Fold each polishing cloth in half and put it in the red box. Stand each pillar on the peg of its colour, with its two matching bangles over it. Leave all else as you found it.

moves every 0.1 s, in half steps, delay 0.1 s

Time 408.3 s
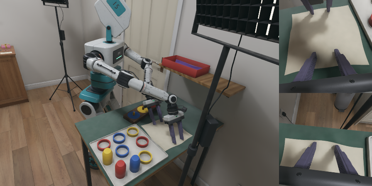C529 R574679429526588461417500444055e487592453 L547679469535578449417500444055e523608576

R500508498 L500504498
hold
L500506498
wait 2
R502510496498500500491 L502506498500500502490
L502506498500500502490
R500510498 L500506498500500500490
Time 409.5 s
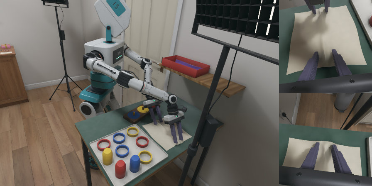C529 R575679429526588461417500444038e487592453 L548679468535579449418500443035e522608576

R500512498 L498508498500500500490
R500512498500500502491 L498508498500502502490
L500508500502500502490
R500512500500500500491 L502508500502500500490
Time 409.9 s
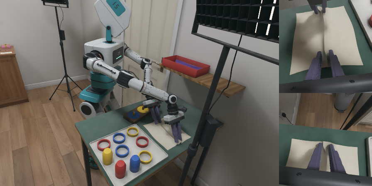C529 R575679428526588461417500444020e487592453 L548679468535578448417500444016e522608576

L500508498502500500492
R496512498502500502495 L502510498500500500494
hold
R498512498500500502497 L498508500502500502495
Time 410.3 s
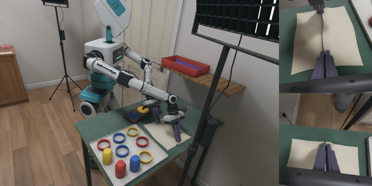C529 R575679429527588461417500444004e487592453 L548679468535578449418500443004e522608575

R498514498
L498510498
hold
R500512498
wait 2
